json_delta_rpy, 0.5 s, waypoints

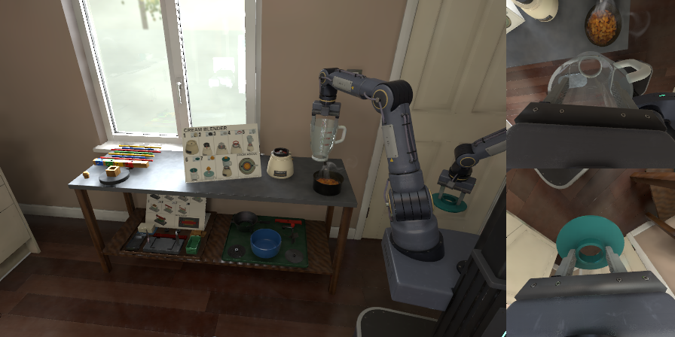R 342 -34 149, 23 -12 -97, 46 89 0, 55. L 414 497 367, 0 0 -100, -9 -100 0, 80. Base. Camera -790 498 811, 85 22 -48, 25 -97 0

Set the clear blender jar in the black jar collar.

{"right": {"position": {"x": -0.1, "y": 0.0, "z": 0.0}, "grip": 0.41}, "left": {"position": {"x": 0.0, "y": 0.7, "z": 1.6}, "rotation": {"roll": -0.1, "pitch": 0.0, "yaw": 0.0}, "grip": 0.76}, "base": {"forward": 4.6, "left": -2.4, "turn_left": 0.0}}
